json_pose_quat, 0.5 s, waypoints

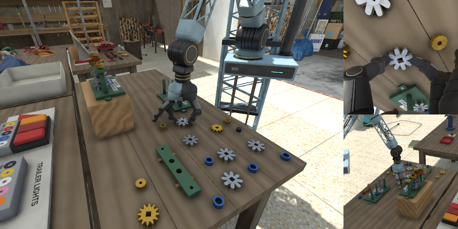R 575 -227 26, 0 0 -100, 15 -99 0, 43, tips 0 -35 175, 30 116 163, 0 31 177, -30 116 164. Base. Camera 1179 -36 436, -79 -31 -52, -36 93 -2
{"arm": {"position": [0.575, -0.227, 0.026], "rotation": [0.002, -0.997, -0.073, 0.002], "gripper": 0.043, "thumb": [0.000, -0.035, 0.175], "index": [0.030, 0.116, 0.163], "middle": [0.000, 0.031, 0.177], "ring": [-0.030, 0.116, 0.164]}, "base": [0.000, 0.000, 0.000]}

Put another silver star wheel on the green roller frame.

{"arm": {"position": [0.549, -0.244, 0.127], "rotation": [0.000, -0.994, -0.111, 0.000], "gripper": 0.028, "thumb": [0.000, -0.020, 0.172], "index": [0.030, 0.101, 0.174], "middle": [0.000, 0.011, 0.172], "ring": [-0.030, 0.101, 0.174]}}
